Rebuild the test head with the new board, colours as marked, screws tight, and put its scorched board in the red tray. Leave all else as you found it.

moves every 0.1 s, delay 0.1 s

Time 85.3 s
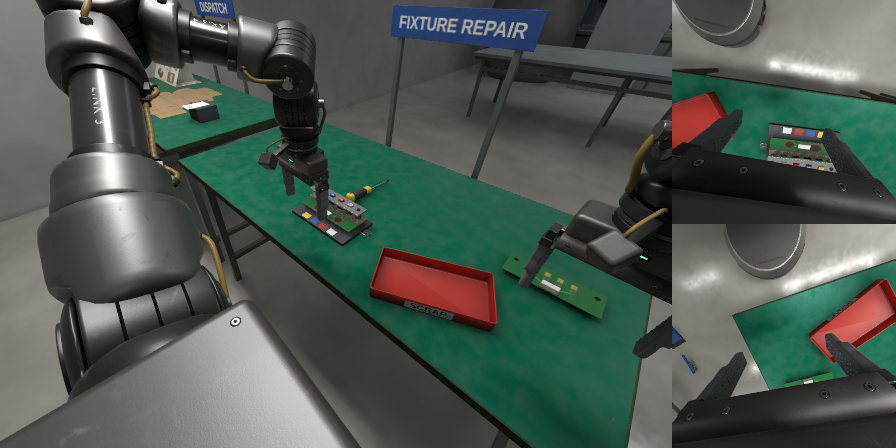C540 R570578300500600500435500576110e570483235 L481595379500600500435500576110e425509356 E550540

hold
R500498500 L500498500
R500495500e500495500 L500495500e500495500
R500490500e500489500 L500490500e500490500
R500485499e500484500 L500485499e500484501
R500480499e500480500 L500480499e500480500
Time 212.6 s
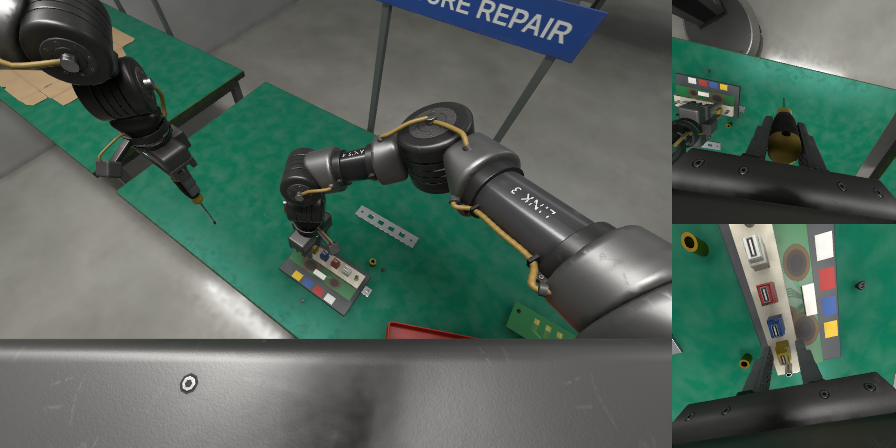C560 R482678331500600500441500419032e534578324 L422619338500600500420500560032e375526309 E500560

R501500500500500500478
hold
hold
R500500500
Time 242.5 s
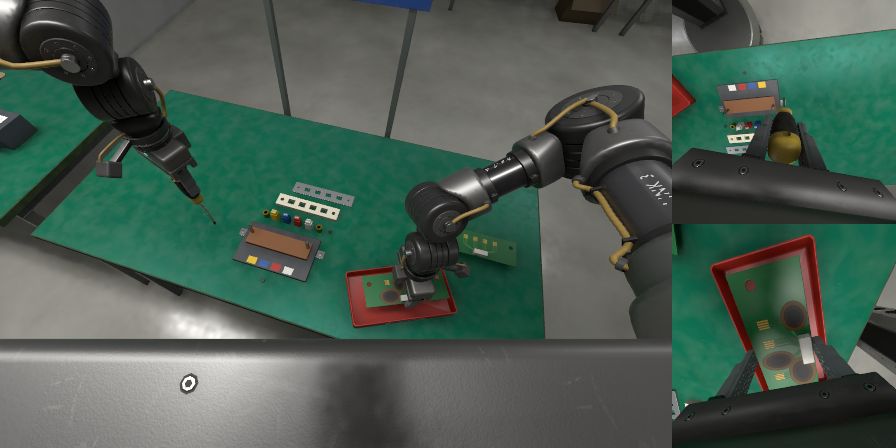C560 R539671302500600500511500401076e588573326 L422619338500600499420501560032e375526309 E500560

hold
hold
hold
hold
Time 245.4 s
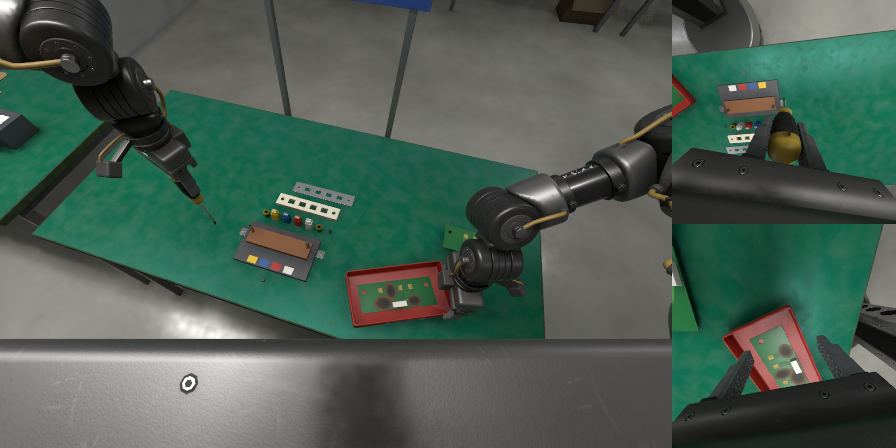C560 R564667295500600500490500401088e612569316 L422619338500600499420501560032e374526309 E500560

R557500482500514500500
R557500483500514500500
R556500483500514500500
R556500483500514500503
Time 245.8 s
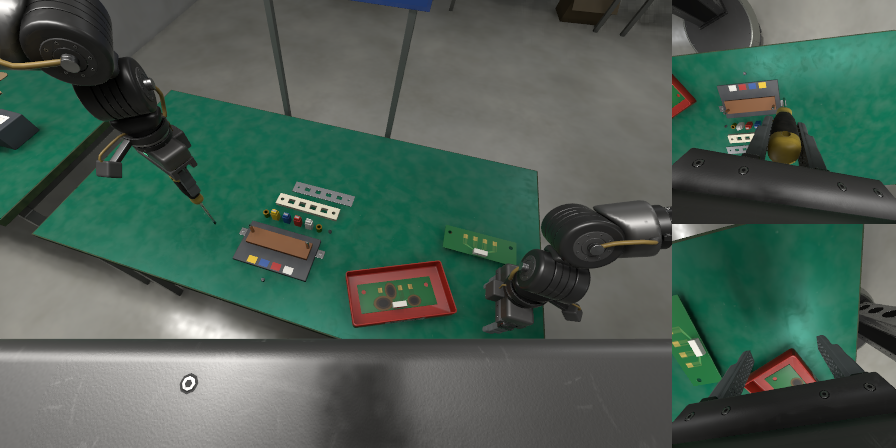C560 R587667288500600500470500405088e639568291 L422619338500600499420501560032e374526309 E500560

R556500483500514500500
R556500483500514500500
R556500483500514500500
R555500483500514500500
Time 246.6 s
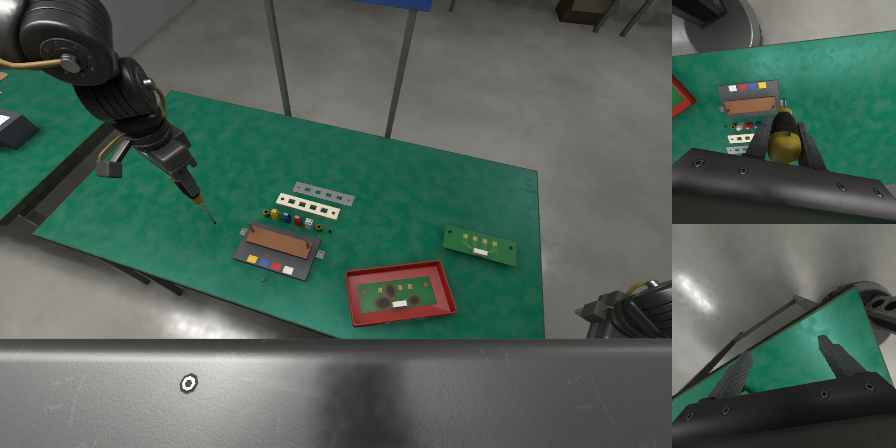C560 R629667275500600500437500422091e657556241 L422619338500600500420500560032e374526309 E500560

R518503495500505500500
R516505495
R511504496
hold
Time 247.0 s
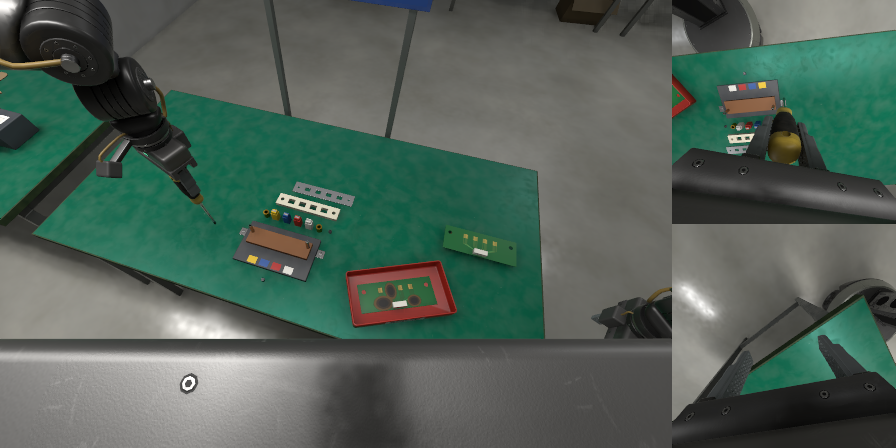C560 R636669273499600500433500426091e657554235 L422619338500600500420500560032e375526309 E500560

hold
hold
hold
B500500501
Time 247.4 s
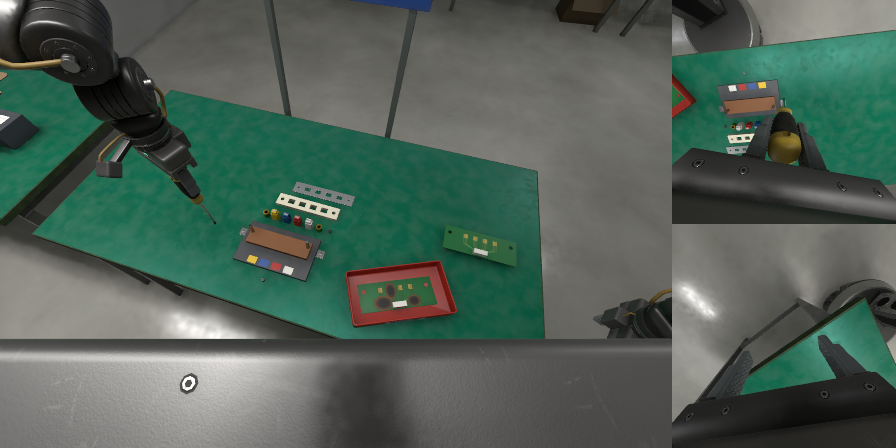C560 R637669273500600500433500426091e657554235 L422619338500600500420500560032e375526309 E500560

B502500508
B504500523
R499500502 L499500500 B508500540
L497501501 B510501554
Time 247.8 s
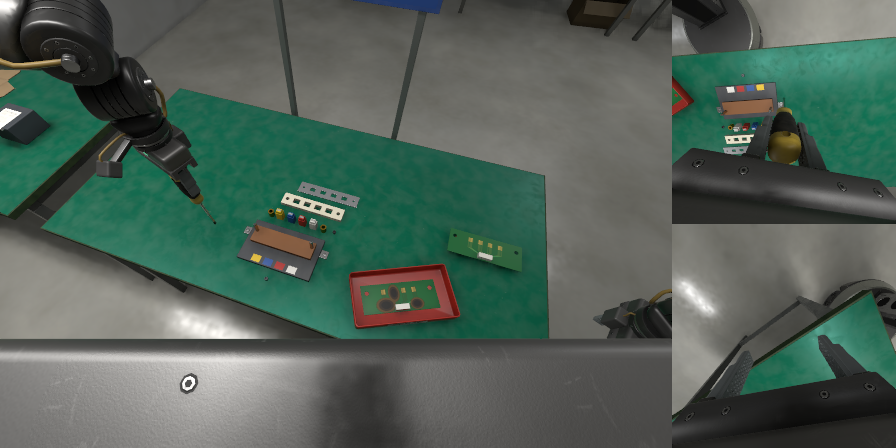C560 R636669273499600500433500426091e657554232 L422619339500600500420500560032e375526311 E500560

R498499503 B512501563
B513501570
L499499498 B514501571
L500499498 B513501568
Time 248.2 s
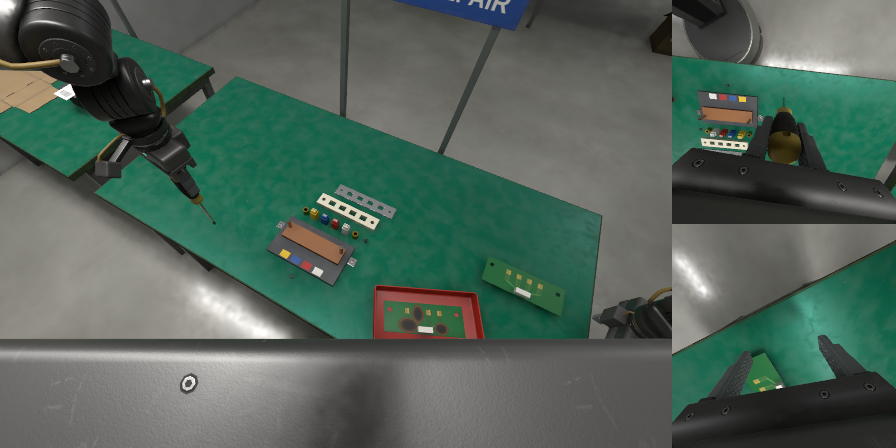C560 R637669273499600500433500426091e657554230 L422619338500600499420501560032e377526311 E500560

B512501562
B510501552
B508500538
L501499500 B504500521
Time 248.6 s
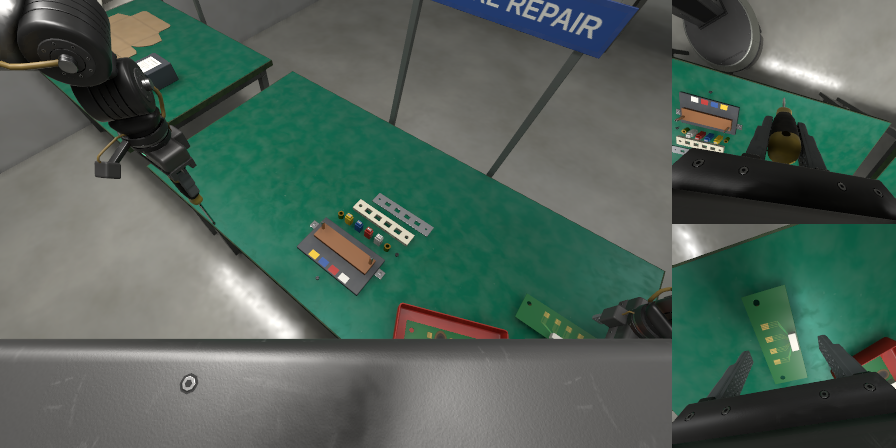C560 R637669273500600500433500426091e658554232 L422619338500600499420501560032e376526310 E500560

R501500497
L503498499
hold
R500500500
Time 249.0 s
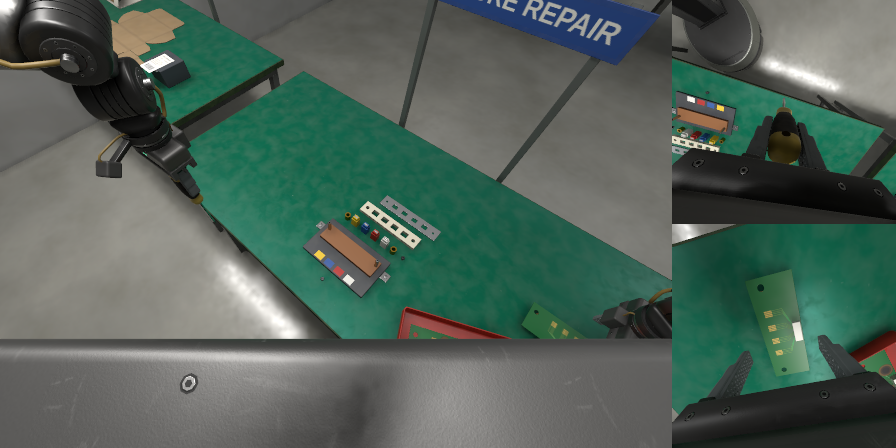C560 R637669273500600500433500426091e657554235 L422619338500600500420500560032e374526309 E500560

hold
hold
hold
hold
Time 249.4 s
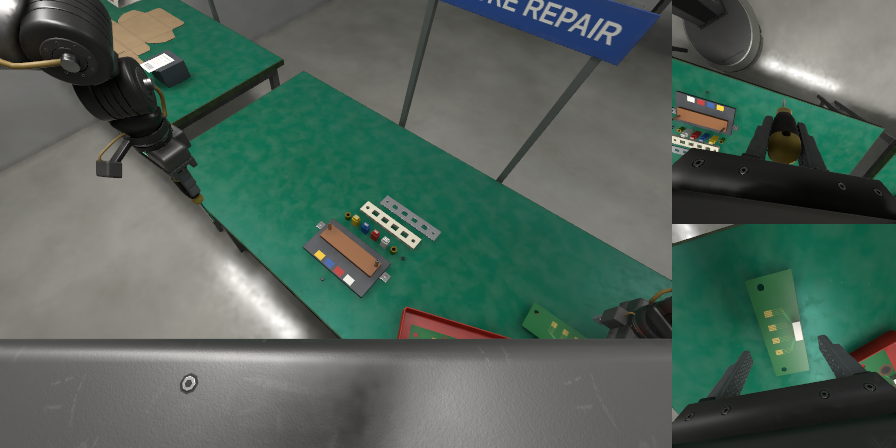C560 R637669273500600500433500426091e657554235 L422619338500600499420501560032e375526309 E500560

R501509500
R501519501
R501528501
R501532502
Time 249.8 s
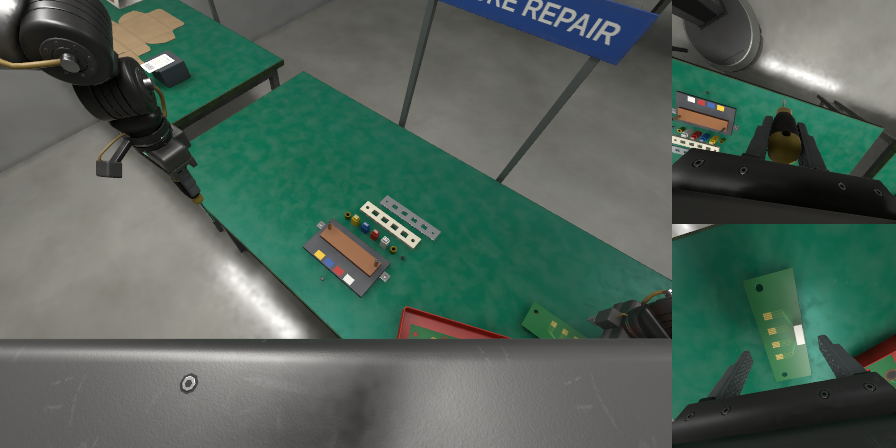C560 R637674273500600500433500426091e657555238 L422619338500600500420500560032e374526309 E500560

R500530501
R500524500
R500516499
R499509500
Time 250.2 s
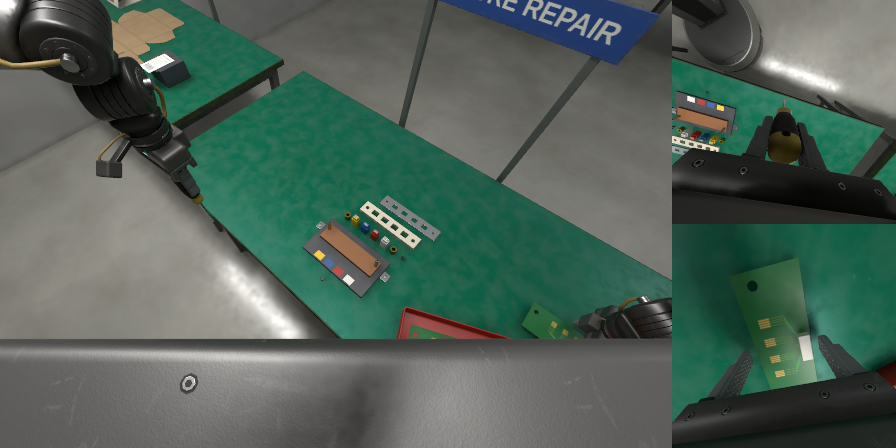C560 R637685273499600500433500426091e656561248 L422619338500600500420500560032e374526309 E500560

R499503500
R500501500
hold
R500500500500500500480
hold
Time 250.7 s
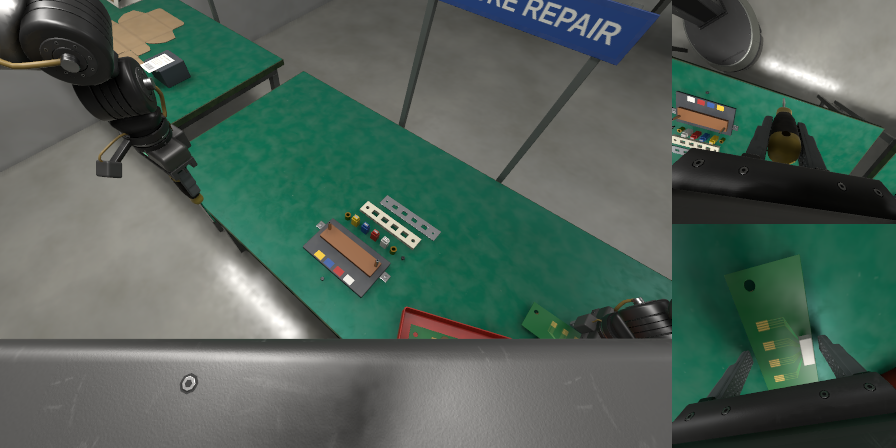C560 R637687273500600500433500426091e656562250 L422619338500600500420500560032e374526309 E500560

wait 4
R500500499500500500493
R500500499500500500504
hold
R500500500
hold
hold
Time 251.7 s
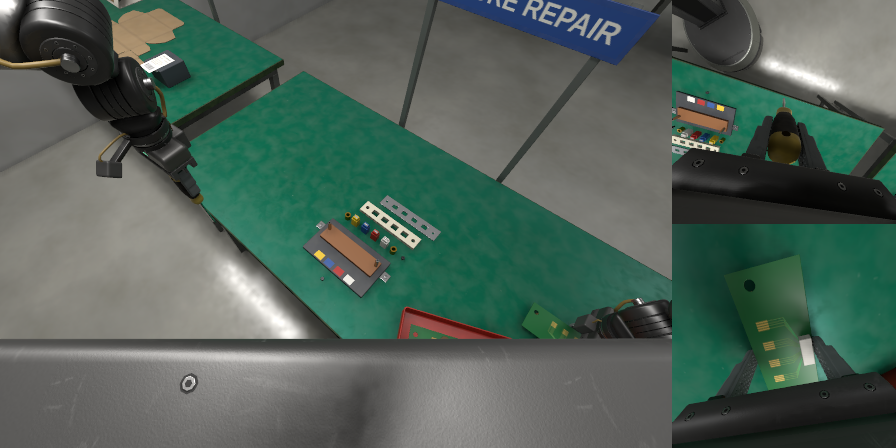C560 R637687273500600500433500426076e656562249 L422619338500600500420500560032e374526309 E500560

hold
R500492500
R499483500
R495474502
R489470505
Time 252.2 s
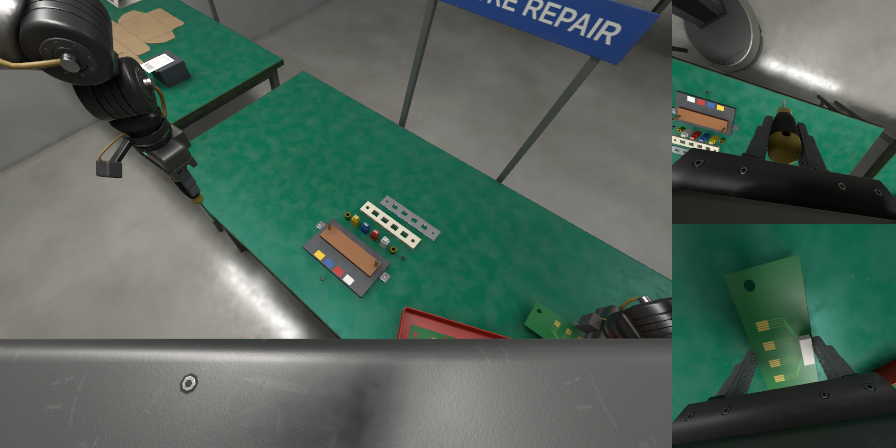C560 R637683273500600500433500426076e656560247 L422619338500600499420500560032e374526309 E500560

R479473509
R469481514
R459490519
R452497523
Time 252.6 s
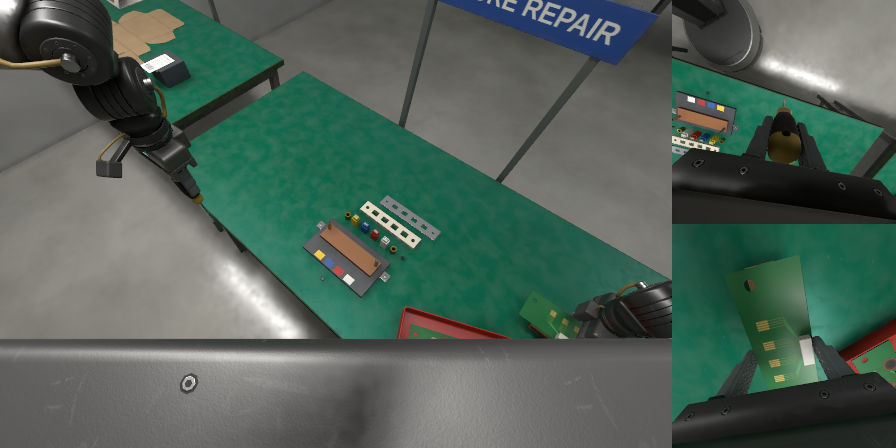C560 R627673278500600500433500426076e657558245 L422619338500600500420500560032e375526310 E500560

R448500524
R447500523
R448500522
R448500523
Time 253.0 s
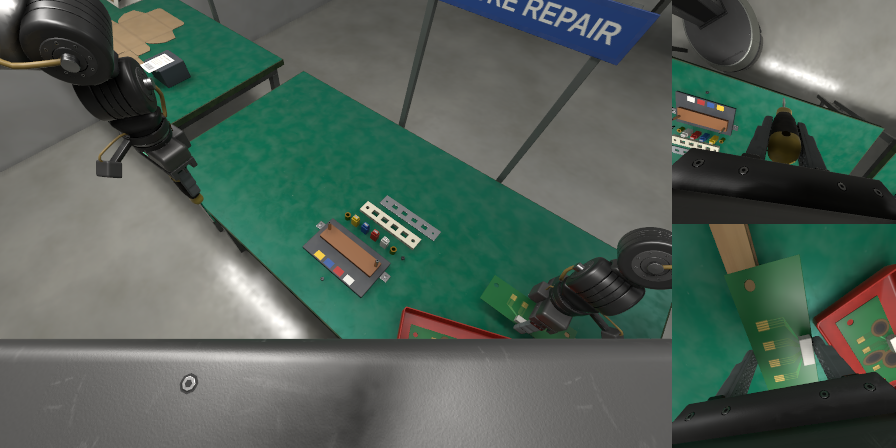C560 R606673287500600500433500426076e652565264 L422619338500600500420500560032e374526309 E500560

R447500524e466517562
R447500524e461514562
R448499524
R448499523
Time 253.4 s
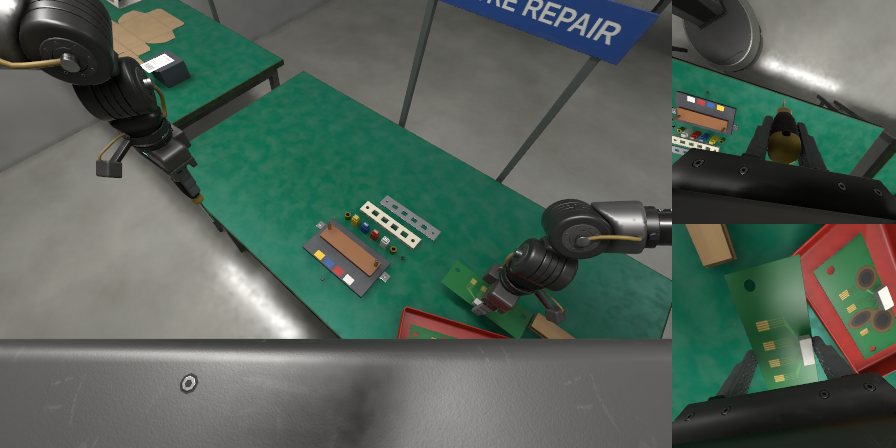C560 R584673297500600500433500426076e640572288 L422619338500600500420500560032e374526309 E500560

R448499523
R449500522
R448500523
R448500523e445502536
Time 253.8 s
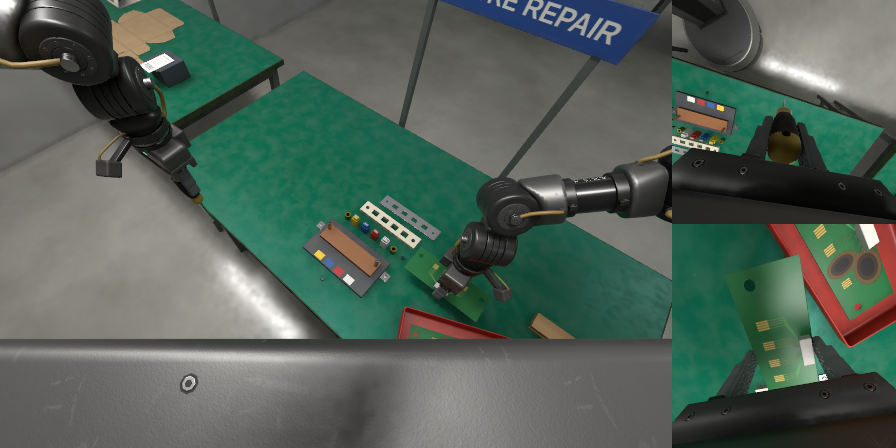C560 R563673307500600500433500426076e621576308 L422619338500600500420500560032e374526309 E500560

R448499523e446501531
R448499523
R448500523
R448500523
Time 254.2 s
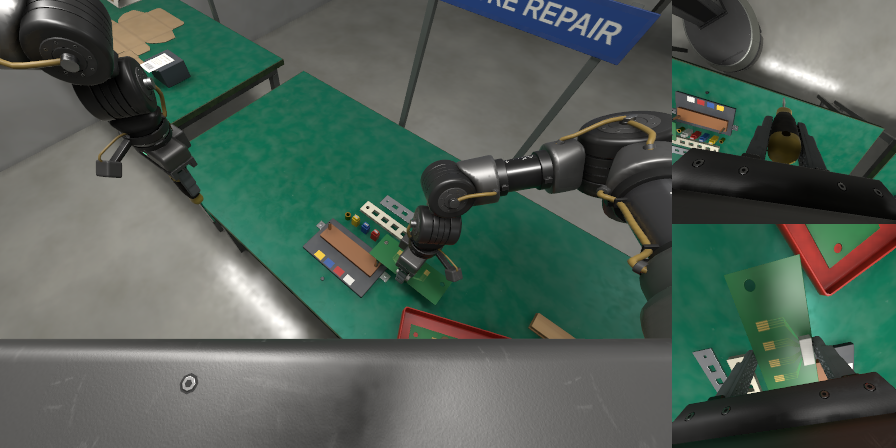C560 R541673317500600500433500426076e599578321 L422619338500600500420500560032e375526309 E500560

R448499523
R449499523
R453499521e450496509
R458500519e455497506
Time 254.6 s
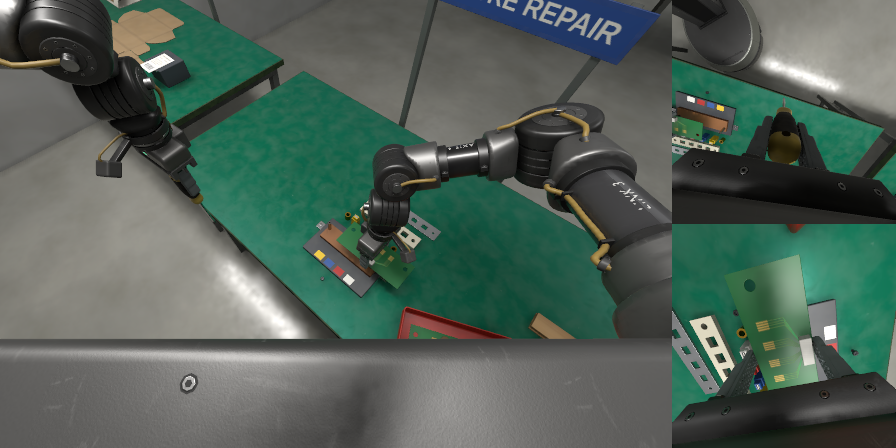C560 R520673326500600500433500426076e578579327 L422619338500600500420500560032e375526309 E500560

R467500515
R476502511
R487504506
R494505502
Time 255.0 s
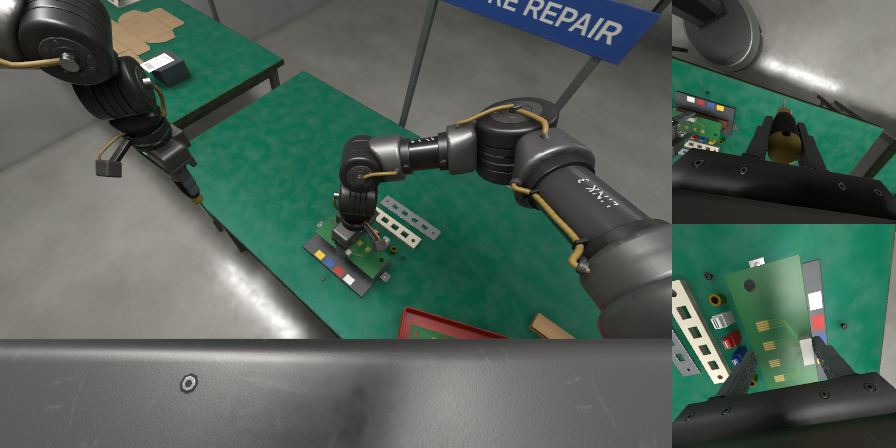C560 R507673332500600500433500426076e563578329 L422619338500600500420501560032e375526309 E500560

R499504501500501500500
hold
hold
hold
R500501499
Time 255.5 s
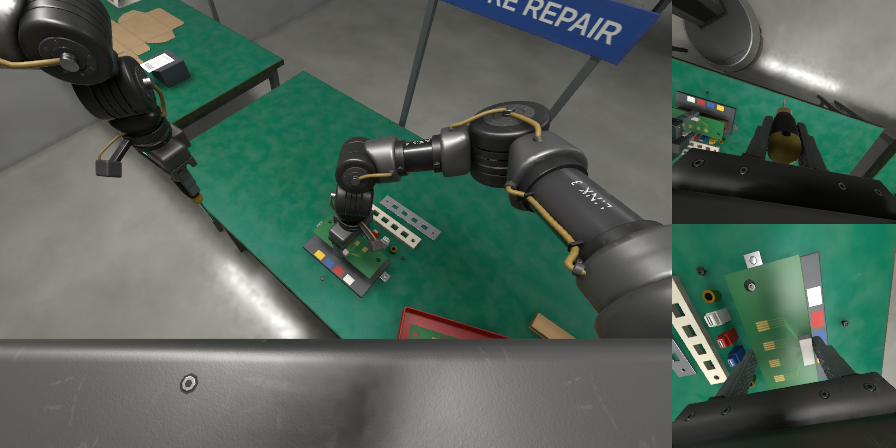C560 R507675333500600500432500427076e561580328 L422619338500600500420500560032e375526309 E500560

R500503499
R499505500
R499505500
R500506500
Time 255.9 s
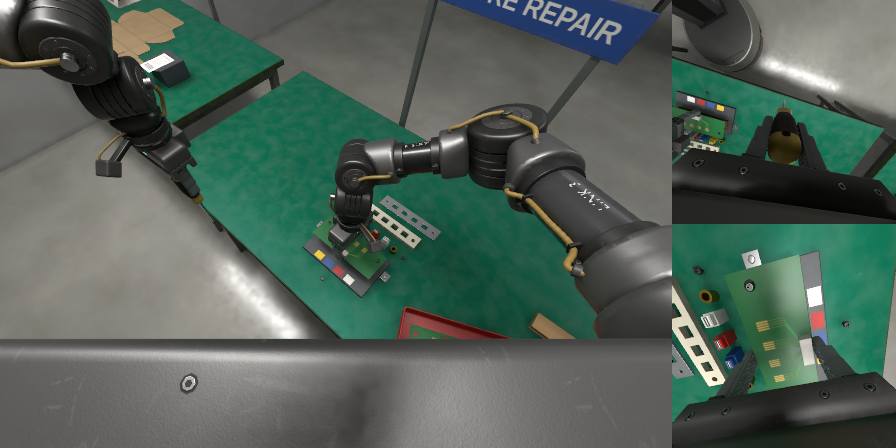C560 R506676333500600500432500427076e561580328 L422619338500600500420500560032e375526309 E500560

R500506500
R500505500
R500505500
R500506500
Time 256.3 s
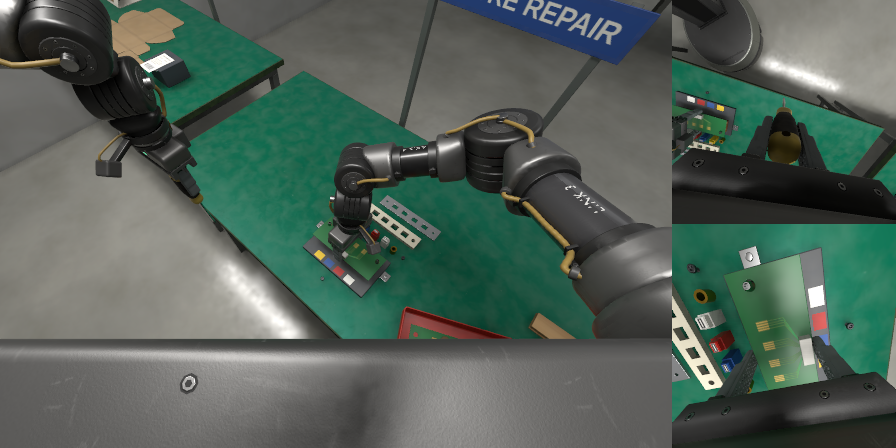C560 R506678333500600500432500427076e560582327 L422619338500600500420500560032e375526309 E500560

R500506500500499500500
R500505500
R501505500
R501505500
